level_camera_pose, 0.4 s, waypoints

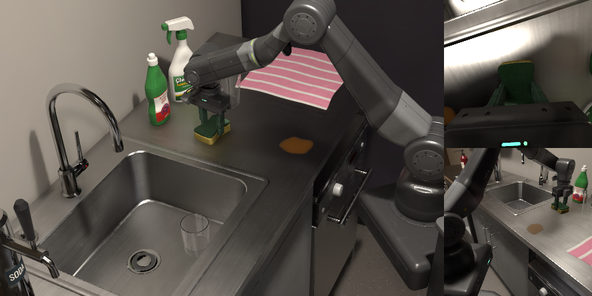R -89 1143 1574, 0 100 0, -78 0 63, 49. Camera 2077, -3 61 79, 100 5 0
R478786644500600500422500563049

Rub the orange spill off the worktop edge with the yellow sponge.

R478786643500600500422500563045
